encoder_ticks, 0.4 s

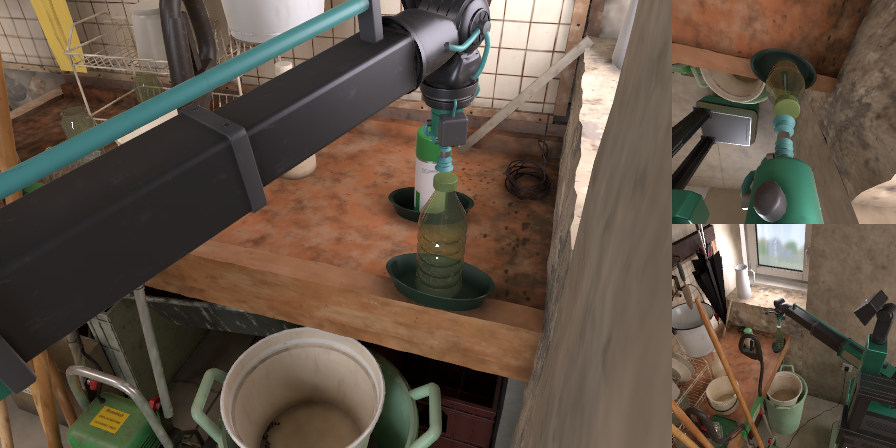R joints -65 97 195 195 0 -96 130, 416 786 990, 1 2 -100, 90 43 1, 40. Torso joints 577. Camera 529 153 1364, -33 74 -59, 93 36 -6
1308,3153,195,195,2048,956,3522,40,577

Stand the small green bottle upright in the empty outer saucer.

1308,3198,145,145,2048,1077,3522,40,577
